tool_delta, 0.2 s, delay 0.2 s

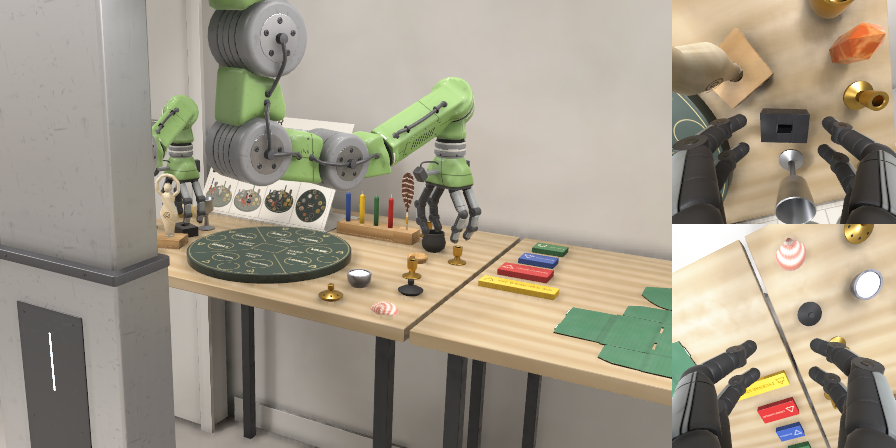R 223 423 1496, 0 100 0, -64 0 76, 59, tips 18 -38 147, 18 37 147, -18 37 147, -18 -37 147. L -378 510 1920, 0 100 0, -63 0 78, 84, tips 18 50 146, 18 -50 147, -18 -49 147, -18 50 147. Base. Camera 563, 0 27 96, 100 -1 0

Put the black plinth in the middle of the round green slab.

R500500500500500500501t500499500i500500500m500500500r500500500 L498499518500500500490t500494500i500504500m500504500r500496500 B500500500
